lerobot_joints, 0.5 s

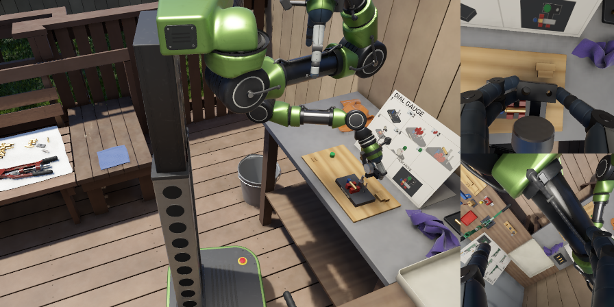R joints -22 81 135 36 114 -31, 263 -213 1601, 2 0 -100, 23 97 0, 126, tips 0 -75 146, 12 74 147, -12 74 147. L joints -18 16 79 33 -57 107, 638 3 987, 36 0 -93, 25 -96 9, 46, tips 0 31 145, 12 -32 146, -12 -32 146. Torso joints 808. Base. Camera 5 -1002 2017, 6 75 -66, 100 -9 -1
{"right_j1.pos": -21.8, "right_j2.pos": 80.7, "right_j3.pos": 135.4, "right_j4.pos": 35.6, "right_j5.pos": 114.3, "right_j6.pos": -30.6, "right_grip.pos": 100, "right_thumb_x.pos": 0.0, "right_thumb_y.pos": -74.8, "right_thumb_z.pos": 145.6, "right_index_x.pos": 11.5, "right_index_y.pos": 73.6, "right_index_z.pos": 146.7, "right_middle_x.pos": -11.5, "right_middle_y.pos": 73.6, "right_middle_z.pos": 146.7, "left_j1.pos": -18.2, "left_j2.pos": 15.6, "left_j3.pos": 79.3, "left_j4.pos": 32.8, "left_j5.pos": -56.7, "left_j6.pos": 107.0, "left_grip.pos": 36, "left_thumb_x.pos": 0.0, "left_thumb_y.pos": 30.9, "left_thumb_z.pos": 144.5, "left_index_x.pos": 11.5, "left_index_y.pos": -31.8, "left_index_z.pos": 146.2, "left_middle_x.pos": -11.5, "left_middle_y.pos": -31.9, "left_middle_z.pos": 146.5, "t1.pos": 807.5, "forward.pos": 0.0, "left.pos": 0.0, "turn_left.pos": 0.0}

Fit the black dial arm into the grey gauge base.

{"right_j1.pos": -21.8, "right_j2.pos": 80.7, "right_j3.pos": 135.4, "right_j4.pos": 35.6, "right_j5.pos": 114.3, "right_j6.pos": -30.5, "right_grip.pos": 100, "right_thumb_x.pos": 0.0, "right_thumb_y.pos": -74.8, "right_thumb_z.pos": 145.6, "right_index_x.pos": 11.5, "right_index_y.pos": 73.6, "right_index_z.pos": 146.8, "right_middle_x.pos": -11.5, "right_middle_y.pos": 73.6, "right_middle_z.pos": 146.8, "left_j1.pos": -19.7, "left_j2.pos": 13.2, "left_j3.pos": 81.1, "left_j4.pos": 26.4, "left_j5.pos": -59.7, "left_j6.pos": 111.2, "left_grip.pos": 25, "left_thumb_x.pos": 0.0, "left_thumb_y.pos": 5.1, "left_thumb_z.pos": 135.6, "left_index_x.pos": 11.5, "left_index_y.pos": -10.4, "left_index_z.pos": 140.3, "left_middle_x.pos": -11.5, "left_middle_y.pos": -9.4, "left_middle_z.pos": 140.5, "t1.pos": 807.6, "forward.pos": 0.0, "left.pos": -0.1, "turn_left.pos": 0.0}
